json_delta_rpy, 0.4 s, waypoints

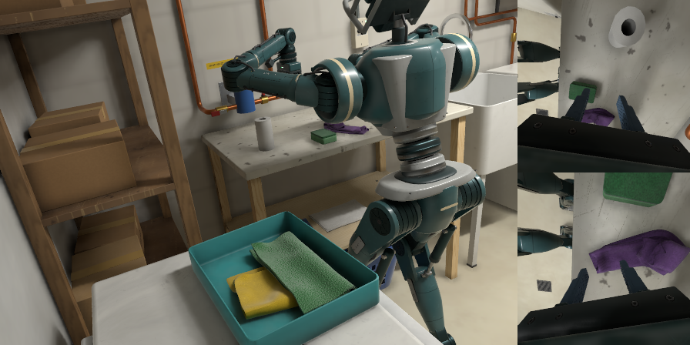R 350 -76 944, 3 1 -100, 93 38 3, 57. L 437 159 1071, 1 0 -100, 100 0 1, 49. Base. Camera -930 816 1390, 87 -31 -38, -38 -91 -14

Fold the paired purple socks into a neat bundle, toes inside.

{"right": {"position": {"x": -10.1, "y": -6.2, "z": -48.7}, "rotation": {"roll": 0.7, "pitch": -1.9, "yaw": 0.0}}, "left": {"position": {"x": -0.1, "y": -0.2, "z": 0.1}}}
